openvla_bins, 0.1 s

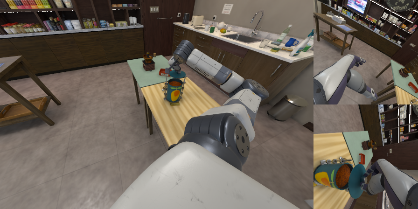R 136 -221 687, 45 33 83, -59 -59 56, 9, tips 16 30 124, 15 62 125, 6 45 63, -10 43 56, -22 42 51. L -494 -20 254, 45 -18 87, 86 34 -38, 96, tips 15 12 123, 21 -106 124, 4 -106 125, -13 -107 122, -28 -104 102. Base. Head -52 45. Camera 593, 0 -70 -71

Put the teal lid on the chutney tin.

127 127 131 129 130 130 0 128 128 128 128 128 128 128 128 128 128 128 128 128 128 128 128 128 128 128 128 128 255 128 128 128 128 128 128 128 128 128 128 128 128 128 128 128 128 128 128 128 128
